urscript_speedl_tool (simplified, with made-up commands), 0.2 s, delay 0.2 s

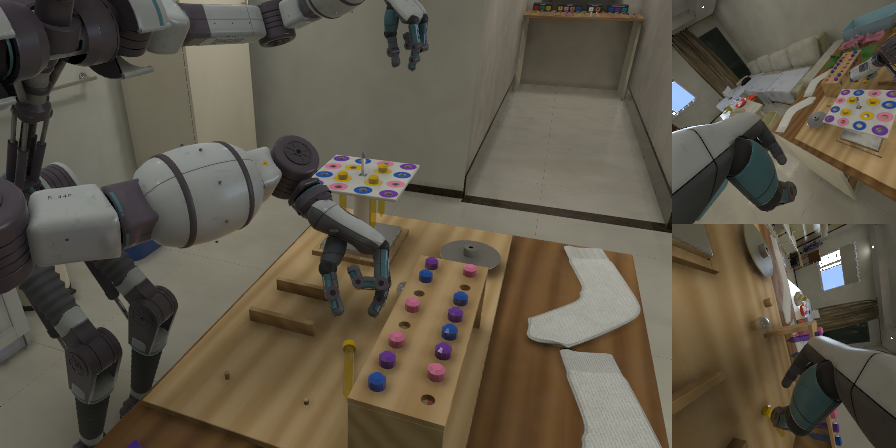R 28 498 690, -4 77 -64, 100 -1 -7, 20, tips 22 30 153, 23 87 154, 9 54 93. L 160 225 1294, 1 100 0, -63 1 78, 17, tips 22 -32 153, 23 -85 155, 9 -54 93. Base. Camera 571, 0 45 89, 100 1 0

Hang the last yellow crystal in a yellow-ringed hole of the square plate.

right: speedl(in_tool([-0.001, -0.023, 0.002, -0.01, 0.00, -0.04]), a=5)
right: rq_move(211)
right: set_thumb([0.000, 0.000, 0.000])
right: set_index([0.000, 0.000, 0.000])
right: set_middle([0.000, 0.000, 0.000])
left: speedl(in_tool([0.000, 0.000, 0.000, 0.00, 0.00, 0.00]), a=5)
left: rq_move(219)
left: set_thumb([0.000, 0.000, 0.000])
left: set_index([0.000, 0.000, 0.000])
left: set_middle([0.000, 0.000, 0.000])
set_base([0.000, 0.000, 0.00])
